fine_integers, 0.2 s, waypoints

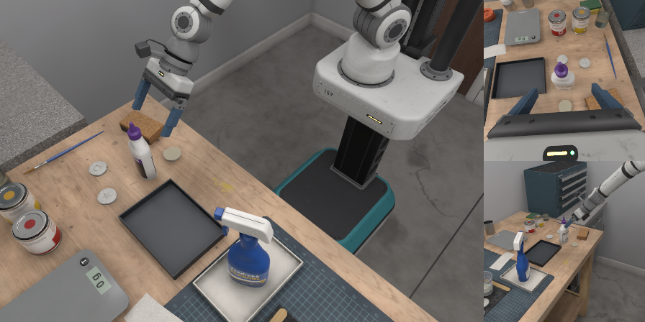R 666 -198 1053, 62 -3 -78, -5 -100 0, 107. Camera 946 377 1644, -44 -45 -78, -71 71 -1
66597,-19751,105296,29463,-644,10342,10671

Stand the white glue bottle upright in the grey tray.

69023,-19612,102267,29480,-656,10324,10671
